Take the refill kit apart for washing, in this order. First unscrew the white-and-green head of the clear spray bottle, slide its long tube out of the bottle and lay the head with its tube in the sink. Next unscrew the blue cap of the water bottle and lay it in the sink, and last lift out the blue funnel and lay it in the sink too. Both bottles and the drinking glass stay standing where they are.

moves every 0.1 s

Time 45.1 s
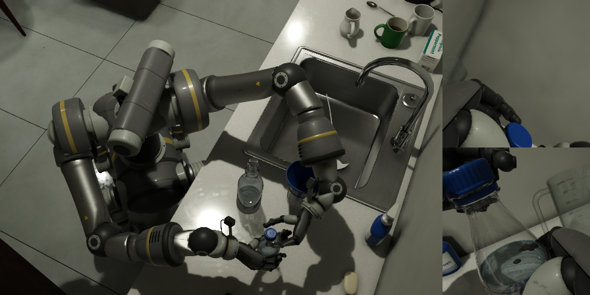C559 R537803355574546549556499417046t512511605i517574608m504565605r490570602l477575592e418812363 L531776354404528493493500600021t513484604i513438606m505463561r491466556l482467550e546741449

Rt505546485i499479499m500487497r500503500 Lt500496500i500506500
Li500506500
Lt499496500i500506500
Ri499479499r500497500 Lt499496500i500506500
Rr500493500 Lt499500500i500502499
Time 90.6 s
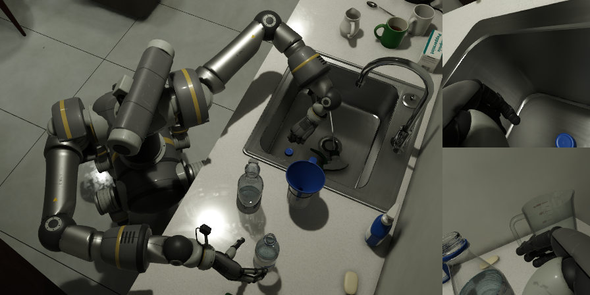C559 R520790344574547549555500417081t513490603i518589604m503590605r490590602l476588586e398776354 L569838466508599513583486554024t513486604i513435605m505463562r492466556l482467550e537764524

R481484487e484496499 L522491484519491487500
R485487490e488499499 L521493486518488485500
R491492495500499500500e494500499 L518492489515486484500e509494485
Re499500500 L516492490513485483500e506495488
L516492490510485482500
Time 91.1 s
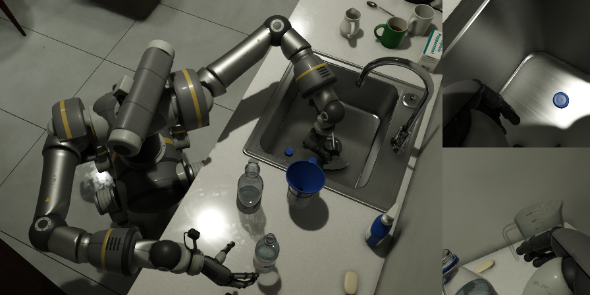C559 R515786340573547550556500417081t513489603i518589604m503590605r490590602l476588586e393775354 L580833460527584546558447562024t513486604i513435605m505463562r492466556l482467550e544760514

L515491491508484481500
L513491492506484480500
L513492492504484480500
L512492492501484480500
L511492492499484479500
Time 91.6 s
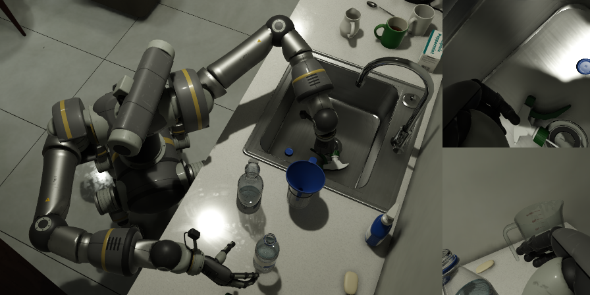C559 R515786340573547550556500417081t513489603i518589604m503590605r490590602l476588586e393775354 L588828456539568563513429569024t513486604i513435605m505463562r492466556l482467550e545755510

L510493491497484479500
L509495491495484479500
L508497491492485480500
L508497490490487480500e501503500
L507496490488488481500e501506502
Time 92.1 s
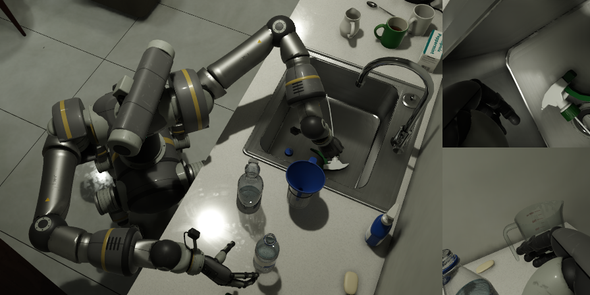C559 R515786341573547550556500417081t513489603i518589604m503590605r490590602l476588586e393775354 L593825451545560566467443575024t513486604i513435605m505463562r492466556l482467550e545754508

L506497489485489482500
L505496488482491483500
L504495488480493484500
L503492486479495486500
L502491485478498488500
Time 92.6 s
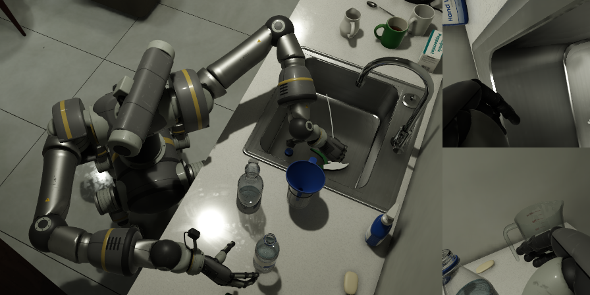C559 R515786340573547550556500417081t513489603i518589604m503590605r490590602l476588586e393775354 L595822443556567550445485582024t513486604i513435605m505463562r492466556l482467550e544757511

L501489485476500490500
L500486485475502492500
L499484484475505495500
L497483485475507497500
L495481487476510499500
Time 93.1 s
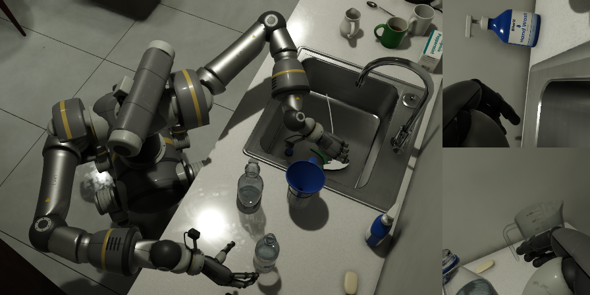C559 R515786340573547550556500417081t513489603i518589604m503590605r490590602l476588586e393775354 L595814433566575511452531582024t513486604i513435605m505463562r492466556l482467550e539761520

L493480489477512501500
L491480491479514503500
L489480494480516504500
L486479497481517505500
L483478499482519505500
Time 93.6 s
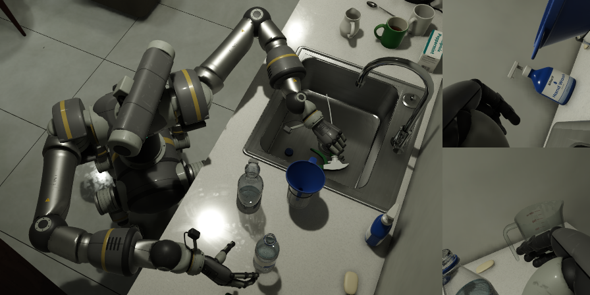C559 R515786341573547550556500417081t513489603i518589604m503590605r490590602l476588586e393775354 L588802428556574463472559576024t513486604i513435605m505463562r492466556l482467550e529768532

L480478501483520506500
L478478503484520506500
L474479504486521507500
L470480504488522508500
L467484502491522509500
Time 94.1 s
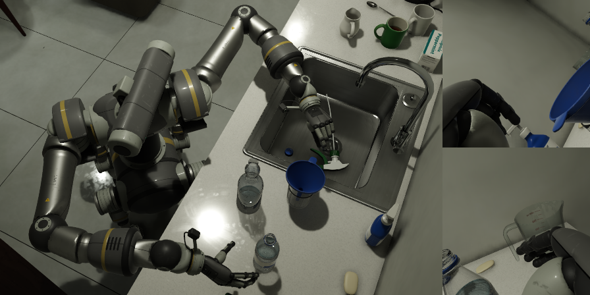C559 R515786341573547550556500417081t513489603i518589604m503590605r490590602l476588586e393775354 L573790429525565428491576565024t513486604i513435605m505463562r492466556l482467550e519773540

L466489500494520510500
L473494498497516509500
L481497498499511506500
L490499499500506503500
hold
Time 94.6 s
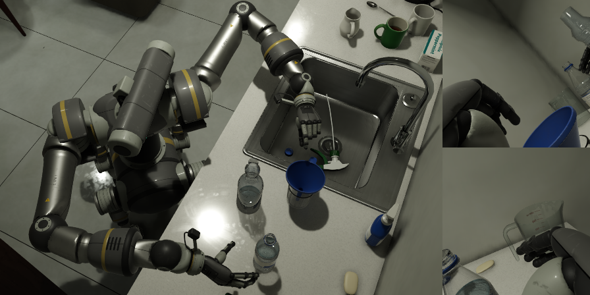C559 R515786341573547550556500417081t513489603i518589604m503590605r490590602l476588586e393775354 L561788428501563423496577563024t513486604i513435605m505463562r492466556l482467550e518768540

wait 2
Li500499500
Lt500506501i501493501m499500509
Lt500514501i503485501m498488529
Lt500518500i504479499m499469539
Lt500518498i505485499m500451532
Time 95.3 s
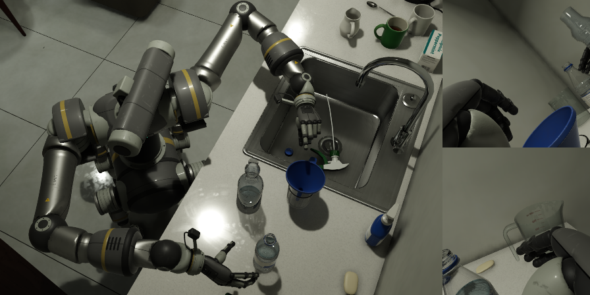C559 R515786340573547550556500417081t513489603i518589604m503590605r490590602l476588586e393775354 L561788428501563423496577563056t513501605i516417606m504446597r492466556l482467550e518768540

Lt500513498i505493499m501463515
Li503496499m501478502
Lm501489499
Lm501493500
hold
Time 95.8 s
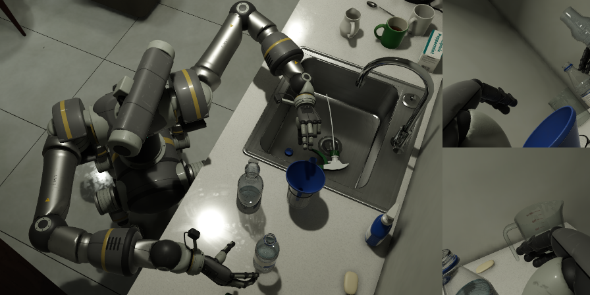C559 R515786340573547550556500417081t513489603i518589604m503590605r490590602l476588586e393775354 L561788428501563423496577563081t513511603i520411604m505411605r492466556l482467550e518768539

L500502497t500497501i500506501m500507500
L499507492t500493501i500510501m500512500
L499512488t500490501i500512501m500512500
L499515484t500489500i500511500m500510500
L499515484t500489500i500510500m500510500
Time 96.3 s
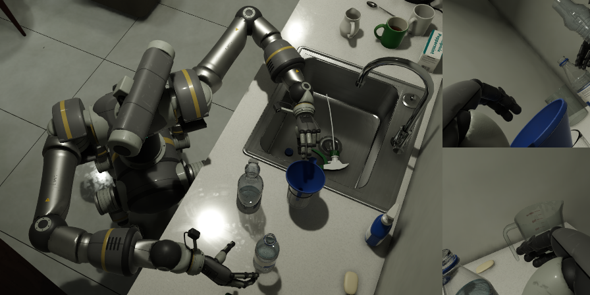C559 R515786340573547550556500417081t513489603i518589604m503590605r490590602l476588586e393775354 L561793422501563423496577563061t513499604i519426606m505425605r492466556l482467550e523772538

L499512487t500489500i500511500m500511500
L500509490t500489500i500510500m500510500
L500507491t500490500i500504500m500505500
L500505493t500496500i500504500m500504500
Lt500497500
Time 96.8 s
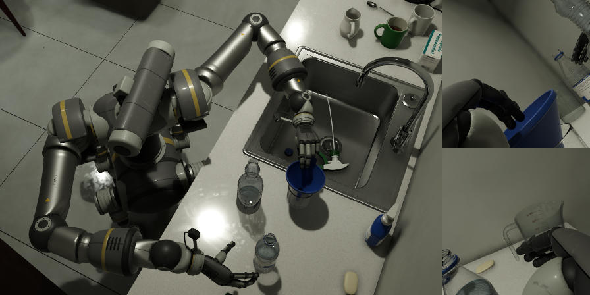C559 R515786340573547550556500417081t513489603i518589604m503590605r490590602l476588586e393775354 L561798417501563423496577563037t513486604i519436606m505436605r492466556l482467550e528776535

L500501500t500499500r500500499
Lt500492499i500505499m500504499r500500498l500500498
Lt500498500i501500500m500500501r500500499l500500499
Lm500499500
Lr500500501l500500501
L500499500i500499500
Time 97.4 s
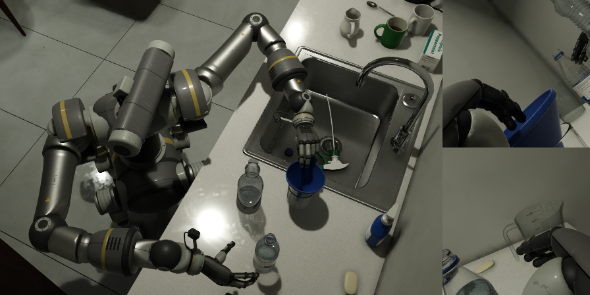C559 R515786340573547550556500417081t513489603i518589604m503590605r490590602l476588586e393775354 L561798417501563423496577563033t513483604i520438606m505437605r492466555l482467550e528776535

hold
hold
L500500501
hold
L500500500t500499500i500502500m500501500
Lt500495500i500505500m500505500
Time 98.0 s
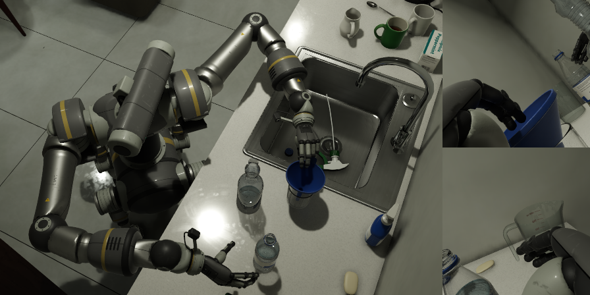C559 R515786341573547550556500417081t513489603i518589604m503590605r490590602l476588586e393775354 L561798417501563423496577563032t513483604i520439605m505438605r492466556l482467550e528776535

Li500505500
Lt500495500i500505500m500505500
Lt500496500i500505500m500505500
Lt500496500i500505500m500505500
Lt500496500i500506500m500505500
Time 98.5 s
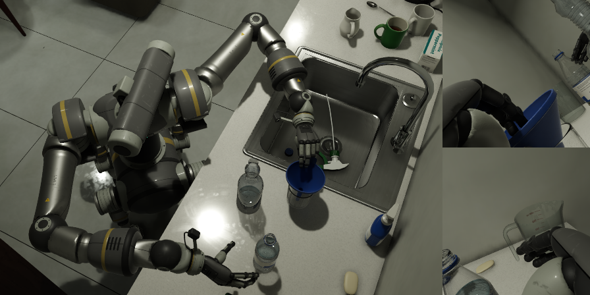C559 R515786340573547550556500417081t513489603i518589604m503590605r490590602l476588586e393775354 L561798417501563423496577563017t513476604i520447605m505446605r492466556l482467550e528776535

Lt500496500i500506500m500505500
Lt500496500i500506500m500505500
Lt500496500i500506500m500505500
Lt500496500i500506500m500505500
Lt500495500i500506500m500505500
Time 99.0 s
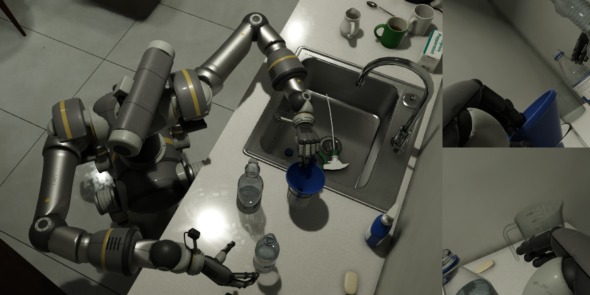C559 R515786340573547550556500417081t513489603i518589604m503590605r490590602l476588586e393775354 L561798417501563423496577563004t513471605i521455606m505453605r492466556l482467550e528776535

Lt499500500i499504499m500505500
Lt500497499m500501499
Lt502488496i498505498m500503498r500500498l501500499
Lt503480492i499503498m499505496l501500498
Lt503479492i499503498m499507496r500500497
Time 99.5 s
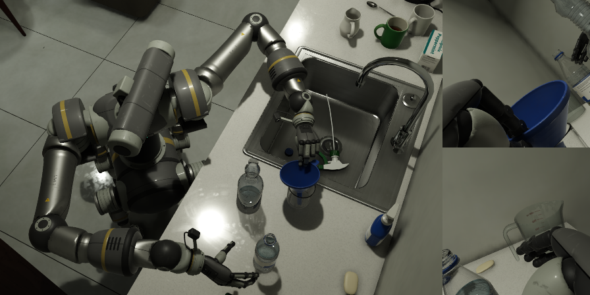C559 R515786341573547550556500417081t513489603i518589604m503590605r490590602l476588586e393775354 L561798417501563423496577563000t511470604i519460605m505456604r492466554l482467549e528776535

L500495500t504479492i499505498m499508496l501500498
L500488500r500500498l501500498
L500484500r500500498
L500482500t505481493m500506498r500500498l500500498
L500475500
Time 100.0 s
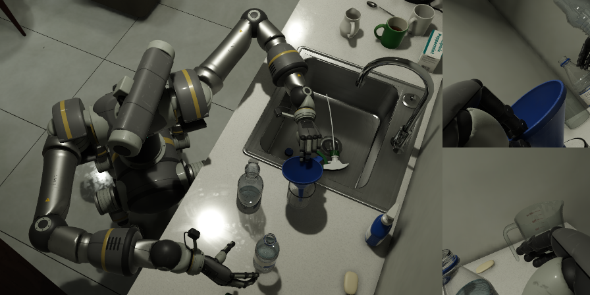C559 R515786341573547550556500417081t513489603i518589604m503590605r490590602l476588586e393775354 L561790417501563423496577563000t511470604i520460605m506457604r492467551l483467546e527772535

L500468500r500500498l500500498
L500464500
L500464500t505480492m499506496r500500498l500499498e494480498
L500469500
L500476500
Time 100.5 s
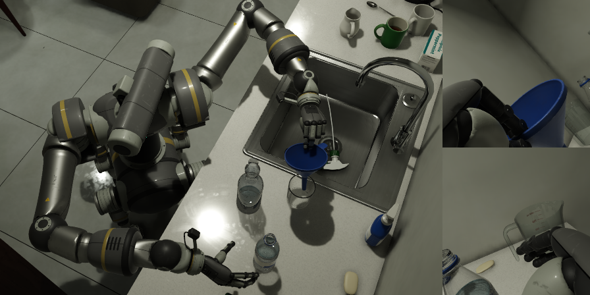C559 R515786341573547550556500417081t513489603i518589604m503590605r490590602l476588586e393775354 L561772417501564423496577563000t511469604i520460605m506457604r492467549l482466544e524760534

L500486499t506480492r500499499l500499499
hold
hold
hold
Lr499499499l500499500
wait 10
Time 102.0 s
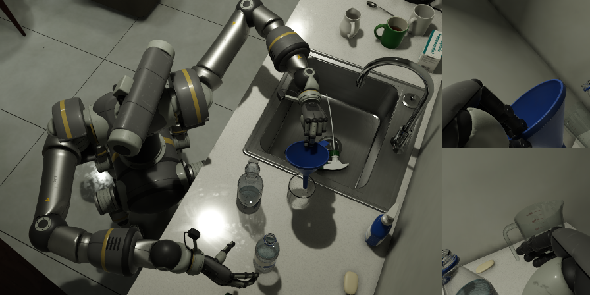C559 R515786340573547550556500417081t513489603i518589604m503590605r490590602l476588586e393775354 L561770417501563423496577563000t512469604i520460605m506457604r491465547l482465543e523758533

Lt507480492i499505498r500499500
hold
hold
hold
hold
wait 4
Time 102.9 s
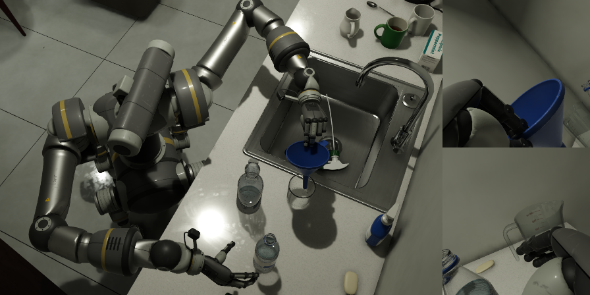C559 R515786340573547550556500417081t513489603i518589604m503590605r490590602l476588586e393775354 L561770417501563423496577563000t512469604i521459605m506457604r491464547l482465543e523758533

hold
hold
L505501509499502501500
L512502519499504502500
L518505530499507503500
L522510538500509504500
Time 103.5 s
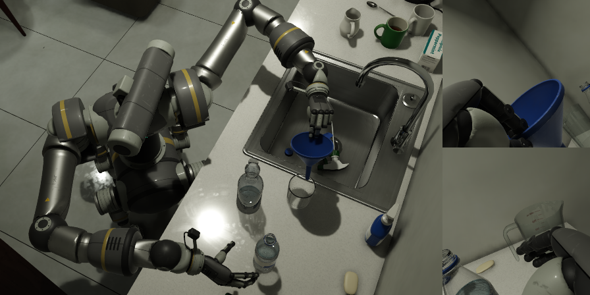C559 R515786340573547550556500417081t513489603i518589604m503590605r490590602l476588586e393775354 L566771427493562422498578562000t513469604i521459605m506457604r491464547l482465543e522759534

L523516543502509504500
L521521544505508504500t507479491i498505498m498506497
L517526543508507504500
L513531542511507504500e503499498
L511534540513506504500m500505498
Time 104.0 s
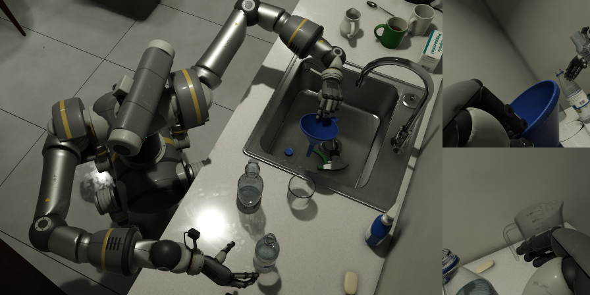C559 R515786340573547550556500417081t513489603i518589604m503590605r490590602l476588586e393775354 L575786451477571433502569573000t513469605i521459605m504457604r491464547l482465543e522758534

L510536538515504503500
L510536537517503503500
L512534537518502504500
L518532536521501503500
L524529535523500502500
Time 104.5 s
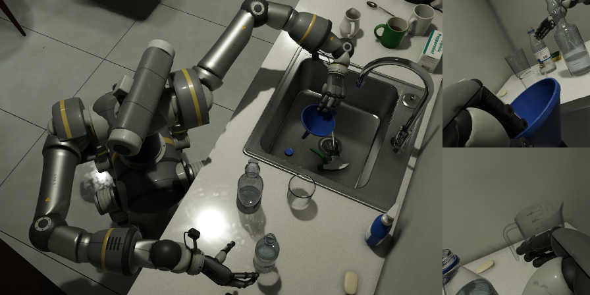C559 R515786341573547550556500417081t513489603i518589604m503590605r490590602l476588586e393775354 L583805473470588463501540592000t514469604i521459605m506457605r491464547l482465543e527754529

L530525533524498502500
L536522530525497501500
L539519527525495500500e527503472
L540517524525493498500e526506472
L539514523525492496500e523505472
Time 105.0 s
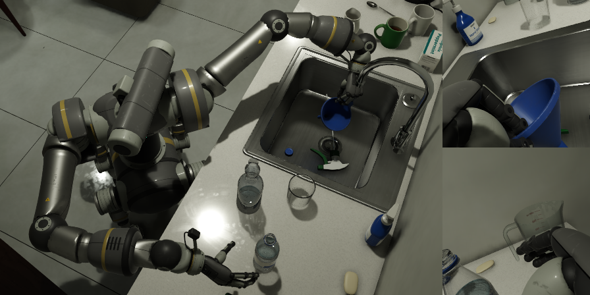C559 R515786341573547550556500417081t513489603i518589604m503590605r490590602l476588586e393775354 L603817490471595504492494599000t514469604i521459605m506457604r491464547l482465543e541754514

L537513521525491494500e520505474
L536513520524489493500
L535515520522488492500
L531523518519489491500
L525531514514491492500
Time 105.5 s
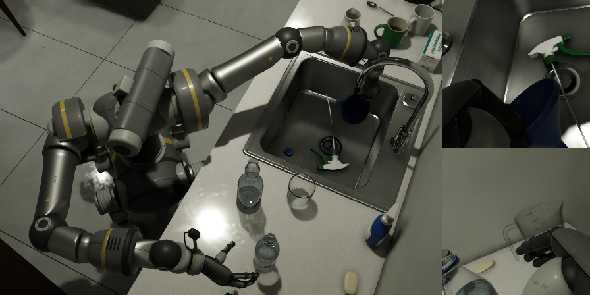C559 R515786340573547550556500417081t513489603i518589604m503590605r490590602l476588586e393775354 L622827503478590537469457585000t514469604i521458605m506457605r491464547l482465543e551759501

L514535508508495495500
L505535502
L500527500
L500518500
L500513500
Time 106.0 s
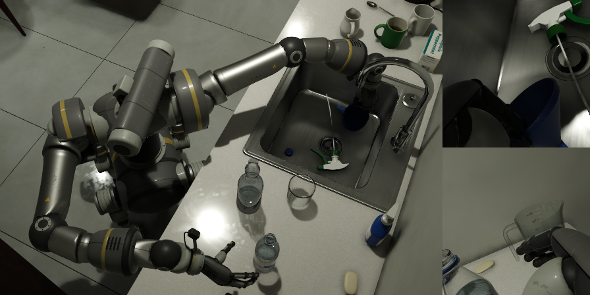C559 R515786341573547550556500417081t513489603i518589604m503590605r490590602l476588586e393775354 L624841504480589541466455582000t514469604i521458605m506457605r491464547l482465543e555767499

L500512499t504479491
L500507499
hold
hold
Lt503487496i498503499m499503499
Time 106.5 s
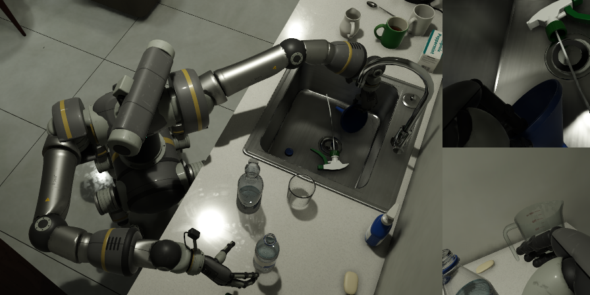C559 R515786341573547550556500417081t513489603i518589604m503590605r490590602l476588586e393775354 L624844504480589541466455582000t513469604i521459605m506457605r491464547l482465543e555769499

Lt501498500i500501500m500501500
Lt500501500i500499500m500499500
hold
Lt500500499i500499500m500499499
Lt501500499i500497501m500498500
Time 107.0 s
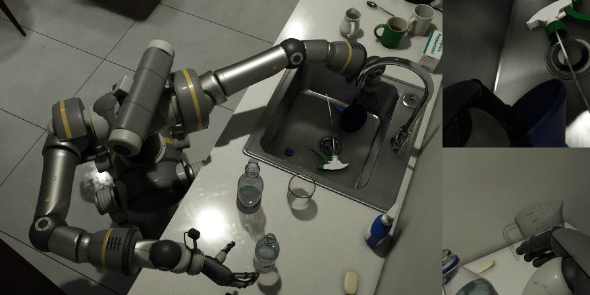C559 R515786341573547550556500417081t513489603i518589604m503590605r490590602l476588586e393775354 L624844504480589541466455582002t512472605i520459605m506455604r491464547l482465543e555769499

Lt501503499i501493501m500496500
Lt501507500i500487500m500492501r500501503l500500502
Lt500509500i499485499m500490500l500502504
Lt500510500i500483499m500488500r500502504l501503504
Li500490499m500491500r500501504l501502504
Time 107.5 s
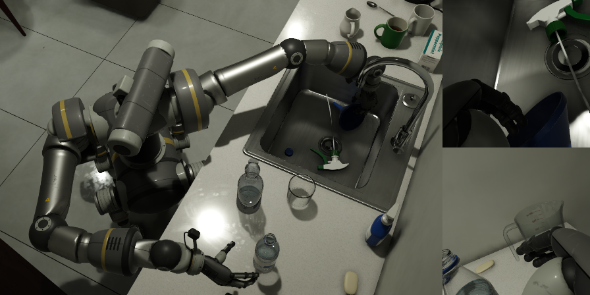C559 R515786341573547550556500417081t513489603i518589604m503590605r490590602l476588586e393775354 L624844504480589541466455582027t513482604i520441605m506443605r492466551l482467547e555769499

Lt500503500r500501504l500500502
Lt500499500r500500504l500500502
Lr500500502
L500498499
L502491497l500500501
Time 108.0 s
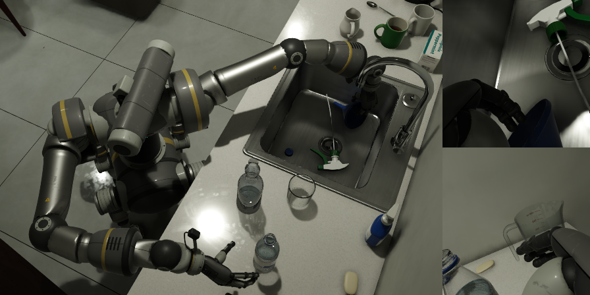C559 R515786341573547550556500417081t513489603i518589604m503590605r490590602l476588586e393775354 L624843503480589541466455582030t513482604i520439605m506439605r492466555l482467549e555769499

L502481494
L499470493
L493463497
L484463504
L478464509e478464514
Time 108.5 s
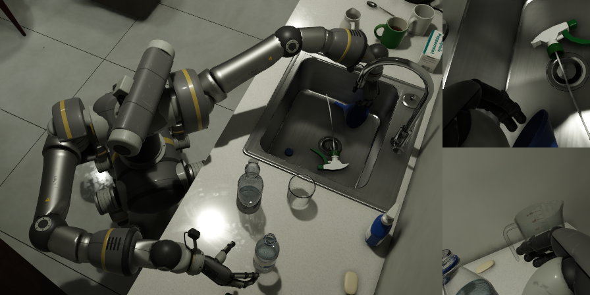C559 R515786340573547550556500417081t513489603i518589604m503590605r490590602l476588586e393775354 L620826503480589541466455582030t513482604i520439605m506439605r492466555l482467550e551757500

L477464511
L480463510
L487460507
L492458504
L494458503
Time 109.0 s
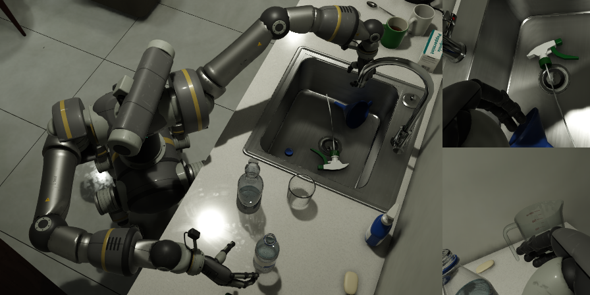C559 R515786340573547550556500417081t513489603i518589604m503590605r490590602l476588586e393775354 L612804507480589541466455582030t513482604i520439605m506439605r492466555l482467550e540742504

L495462502
L496471502
L498482501
L500492500
hold
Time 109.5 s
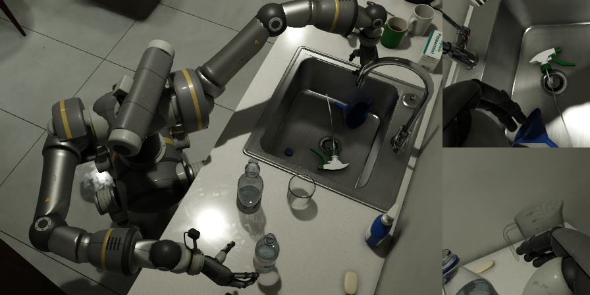C559 R515786340573547550556500417081t513489603i518589604m503590605r490590602l476588586e393775354 L610792507480589541466455582030t513482604i520439605m506439605r492466555l482467550e537737502

L500501500
hold
hold
hold
hold
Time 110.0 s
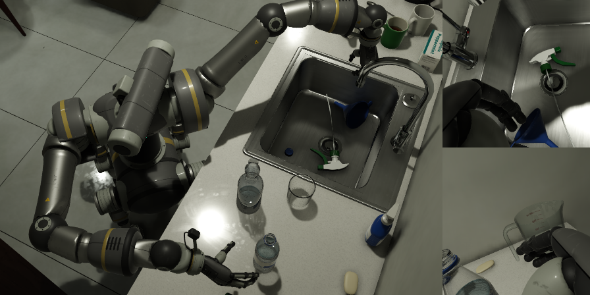C559 R515786340573547550556500417081t513489603i518589604m503590605r490590602l476588586e393775354 L610793507480589541466455582030t513482604i520439605m506439605r492466555l482467550e537737502

hold
hold
hold
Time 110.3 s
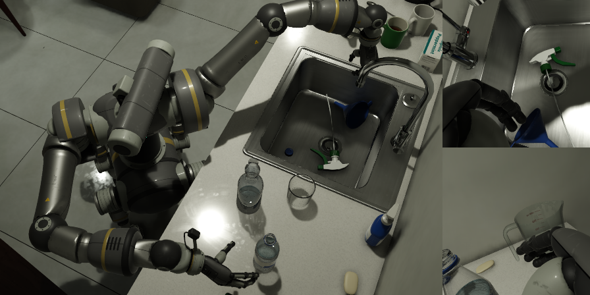C559 R515786340573547550556500417081t513489603i518589604m503590605r490590602l476588586e393775354 L610793507480589541466455582030t513482604i520439605m506439605r492466555l482467550e537737502

hold
hold
hold
hold
hold
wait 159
done
